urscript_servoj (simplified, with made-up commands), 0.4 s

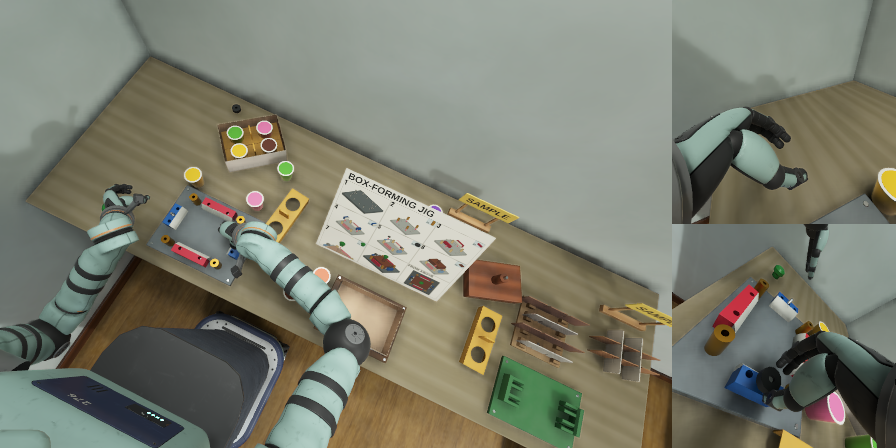R joints 63 24 -72 86 80 -54 9, 434 73 64, -1 -1 -100, 23 97 -1, 32, tips 11 17 105, 17 61 105, 4 61 105. L joints 1 12 -6 125 5 -111 141, 421 342 116, 63 0 -78, 1 -100 1, 39, tips 12 -13 104, 17 -65 105, 4 -65 105. Torso joints 289. Base. Camera 300 -187 964, 32 4 -95, 43 -90 11
right: servoj([1.0964, 0.4211, -1.2650, 1.4974, 1.4004, -0.9438, 0.1600])
right: rq_move(153)
right: set_thumb([0.011, 0.017, 0.105])
right: set_index([0.017, 0.061, 0.105])
right: set_middle([0.004, 0.061, 0.105])
left: servoj([0.0145, 0.2154, -0.1058, 2.1893, 0.0847, -1.9391, 2.4691])
left: rq_move(131)
left: set_thumb([0.012, -0.013, 0.104])
left: set_index([0.017, -0.065, 0.105])
left: set_middle([0.004, -0.065, 0.105])
set_torso([0.289])
set_base([0.000, 0.000, 0.0000])

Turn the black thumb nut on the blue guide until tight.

right: servoj([1.0820, 0.4692, -1.2805, 1.5700, 1.4861, -0.9436, 0.0063])
right: rq_move(157)
right: set_thumb([0.013, 0.017, 0.104])
left: servoj([0.0162, 0.2155, -0.1054, 2.1864, 0.0852, -1.9386, 2.4690])
left: set_thumb([0.013, -0.013, 0.104])
left: set_index([0.017, -0.064, 0.105])
set_base([0.000, 0.000, 0.0003])
